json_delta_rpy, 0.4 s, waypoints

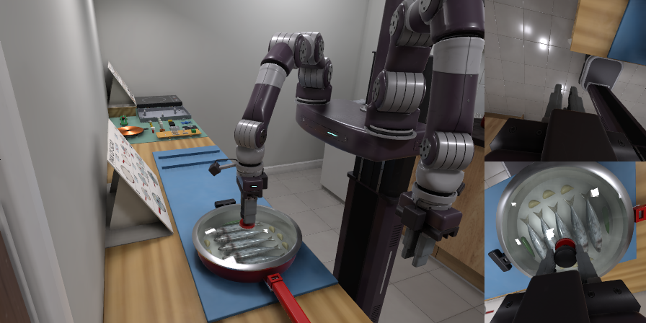R 441 137 123, 0 0 -100, 17 99 0, 38. L 215 458 172, 0 0 -100, 1 -100 0, 15. Base. Camera 721 796 577, -34 -86 -39, -93 36 2

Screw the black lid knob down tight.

{"right": {"position": {"x": -0.1, "y": -0.5, "z": -4.0}, "rotation": {"roll": -0.1, "pitch": -0.1, "yaw": -52.7}, "grip": 0.32}, "left": {"position": {"x": 0.5, "y": 0.1, "z": -0.1}}, "base": {"forward": 0.0, "left": -0.1, "turn_left": 0.0}}
